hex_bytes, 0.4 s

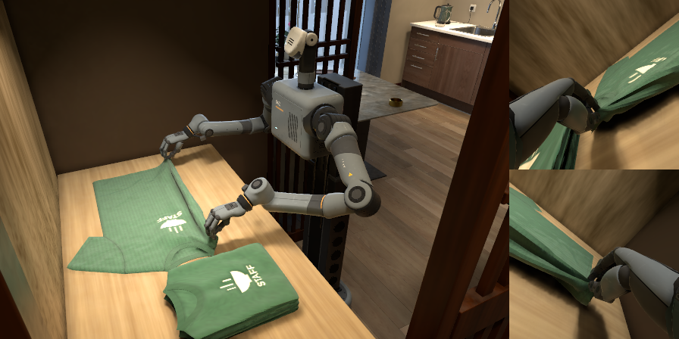R -411 870 1619, -38 91 -18, -82 -42 -40, 0, tips 18 47 120, 25 60 124, 6 60 124, -13 54 121. L -146 872 1066, -37 91 -17, 82 41 39, 0, tips 18 -45 120, 25 -60 124, 6 -61 124, -13 -56 121. Base. Camera 935, 0 50 86, 100 1 0

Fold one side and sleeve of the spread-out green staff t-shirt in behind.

8216DD81578D804805FFF80080080080080080080080080080080080081191D8138857F97FEFFF800800800800800800800800800800800800800800800
